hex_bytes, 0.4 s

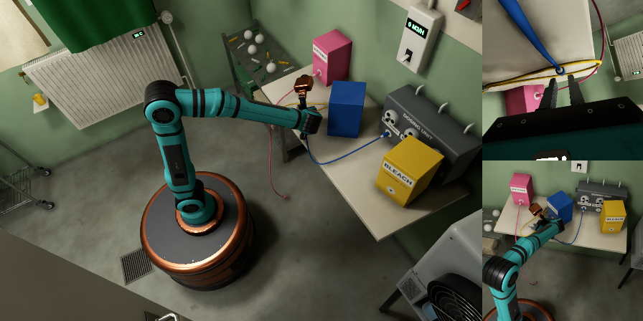R 67 1054 994, -10 56 82, -99 0 -12, 22. Base. Camera 1888, -15 80 57, 98 19 0

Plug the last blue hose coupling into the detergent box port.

898806863800800800CDD800800800
